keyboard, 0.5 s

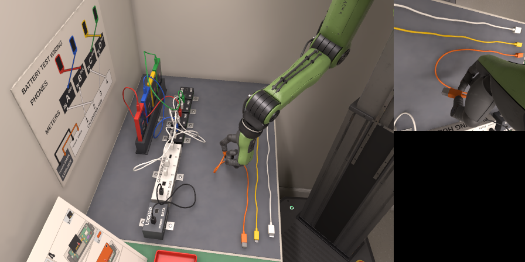R 78 758 619, -70 63 32, 37 71 -60, 3, tips 18 33 107, 19 58 109, 7 45 62, -10 44 55. Base. Camera 824, 0 73 69, 100 0 0

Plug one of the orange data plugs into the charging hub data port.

> w2 x3 B -3 0 2.7
